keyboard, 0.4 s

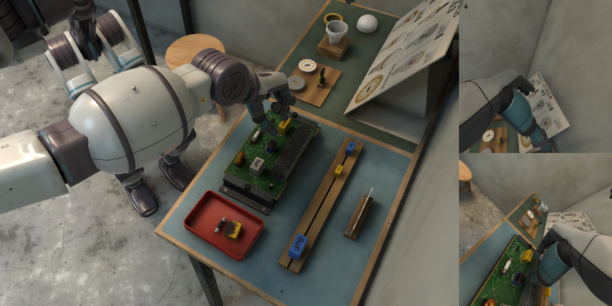R 68 686 553, 30 93 -18, 56 -2 83, 15, tips 21 33 153, 23 83 154, 9 54 92. L 224 414 677, 64 65 -41, -53 0 -85, 119, tips 21 13 152, 30 -130 154, 6 -130 154. Base. Camera 784, -5 82 57, 100 6 0

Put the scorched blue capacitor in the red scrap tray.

R> a16 f7 s27 i2 j1 x9 thumb 0 5 0 index 0 -4 -1 middle 0 0 -2
